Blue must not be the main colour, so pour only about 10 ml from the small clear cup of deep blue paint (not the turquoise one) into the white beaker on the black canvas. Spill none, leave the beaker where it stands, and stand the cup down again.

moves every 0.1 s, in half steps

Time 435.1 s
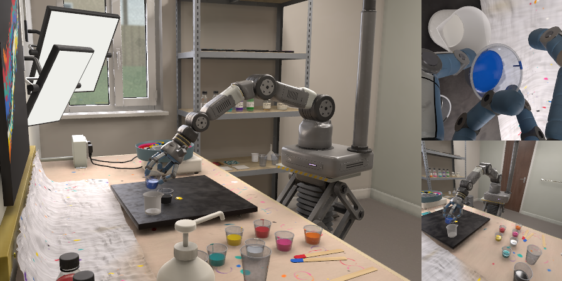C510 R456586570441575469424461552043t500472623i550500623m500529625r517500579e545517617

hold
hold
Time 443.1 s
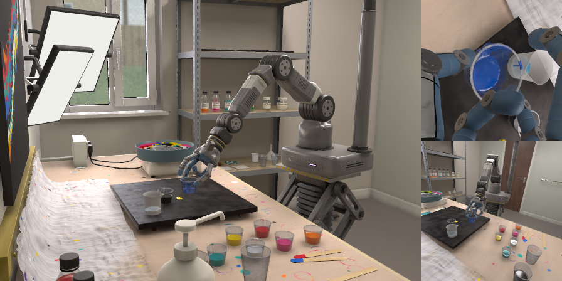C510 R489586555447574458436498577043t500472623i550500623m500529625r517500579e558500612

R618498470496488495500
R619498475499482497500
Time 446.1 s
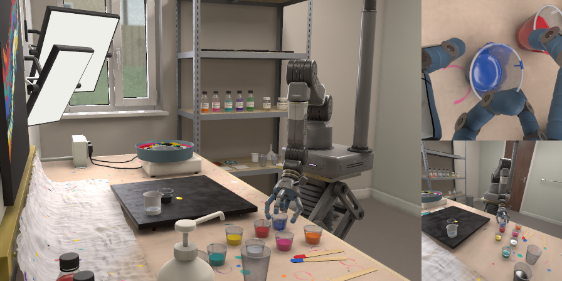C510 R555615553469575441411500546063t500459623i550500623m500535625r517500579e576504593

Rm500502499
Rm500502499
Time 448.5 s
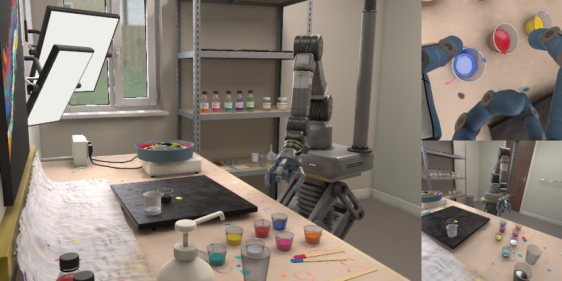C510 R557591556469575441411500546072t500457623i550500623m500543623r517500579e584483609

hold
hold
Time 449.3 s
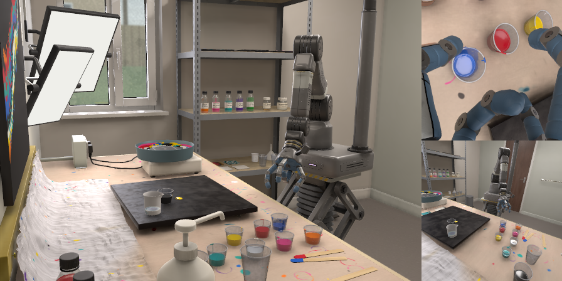C510 R557591556469575441411500546072t500457623i550500623m500543623r517500579e584483609

hold
hold
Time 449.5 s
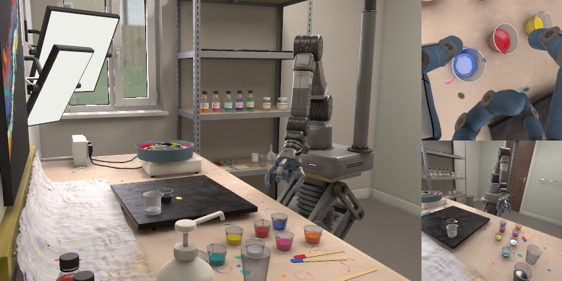C510 R557591556469575441411500546072t500457623i550500623m500543623r517500579e584483609

done
